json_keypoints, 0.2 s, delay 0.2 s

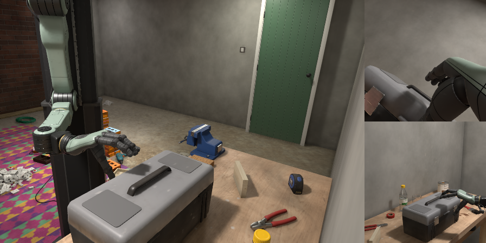R 431 270 195, 33 71 -62, 26 56 78, 115, tips 19 -12 147, 27 123 150, 5 125 151, -16 126 146. Camera 1130 321 567, -93 18 -32, 18 98 4
{"arm": {"points": [391.0, 185.0, 269.4, 413.1, 232.1, 141.9, 448.8, 308.2, 247.8], "thumb": [19.3, -12.5, 147.5], "index": [26.8, 123.2, 149.7], "middle": [5.0, 124.6, 150.7], "ring": [-16.3, 126.4, 145.6]}}

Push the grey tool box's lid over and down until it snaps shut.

{"arm": {"points": [406.2, 150.0, 348.6, 423.3, 186.9, 217.0, 463.0, 270.9, 315.1], "thumb": [19.1, -13.1, 148.0], "index": [27.4, 124.5, 149.5], "middle": [5.0, 125.8, 149.7], "ring": [-16.3, 126.1, 145.4]}}
